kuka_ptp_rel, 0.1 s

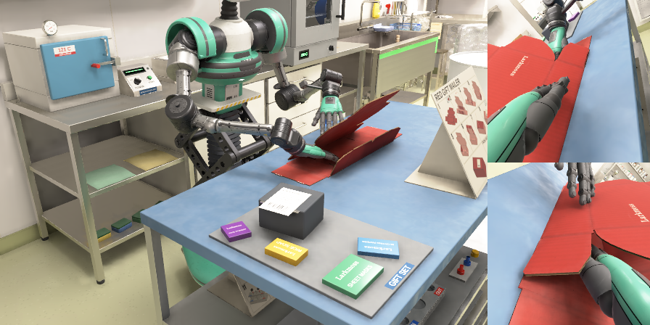R joints 45 39 -41 76 91 -68 -66, 532 -170 824, 4 12 -99, 20 97 13, 30, tips 55 104 75, 27 143 97, 5 155 100, -18 144 98, -40 123 85. L joints 11 15 -14 120 42 -81 -29, 430 65 875, 8 -13 -99, -55 82 -15, 28, tips 56 -104 74, 26 -141 100, 4 -154 102, -15 -147 96, -42 -124 84. Torso joints 270. Base. Camera 1266 -1239 1424, -64 66 -39, 73 68 -3

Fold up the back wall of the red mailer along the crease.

R: PTP_REL {A1 -0.04, A2 0.06, A3 0.01, A4 0.13, A5 -0.01, A6 0.02, A7 0.07}
R: GRIP(14.9)
R: SET_index({index_x 0.3, index_y 0.7, index_z -1.0})
L: PTP_REL {A1 -2.19, A2 0.57, A3 1.08, A4 2.02, A5 1.04, A6 0.74, A7 -0.44}
L: GRIP(28.6)
L: SET_little({little_x 1.0, little_y 0.7, little_z 0.8})
